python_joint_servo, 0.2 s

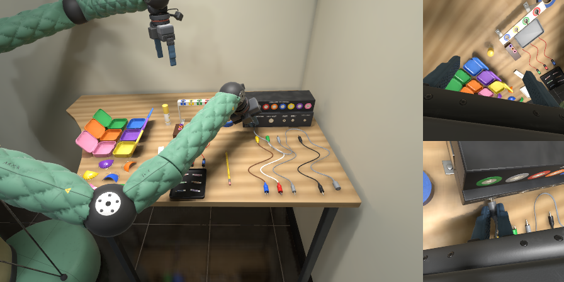R joints 58 42 -48 77 53 -65 145, 1037 -404 44, 59 10 -80, 71 -53 47, 13. L joints 100 12 -86 81 99 -97 70, 813 -140 286, 0 0 -100, 0 -100 0, 110. Torso joints 567. Camera 473 -1018 573, 41 69 -60, 84 -54 -5
right.servo_j([1.013, 0.739, -0.843, 1.349, 0.926, -1.143, 2.524])
right.gripper.move(0.013)
left.servo_j([1.751, 0.206, -1.507, 1.416, 1.723, -1.692, 1.226])
left.gripper.move(0.110)
torso.move(0.567)

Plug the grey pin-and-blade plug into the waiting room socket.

right.servo_j([1.013, 0.733, -0.840, 1.343, 0.932, -1.137, 2.525])
right.gripper.move(0.003)
